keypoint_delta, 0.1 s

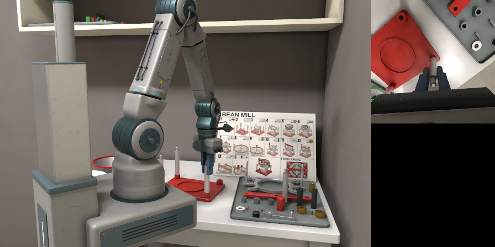R 75 382 1214, 1 100 -1, 59 -1 -81, 17. Base. Camera 495, 0 17 98, 100 0 0

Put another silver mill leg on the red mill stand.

R500500500492500510508500489 B500500500
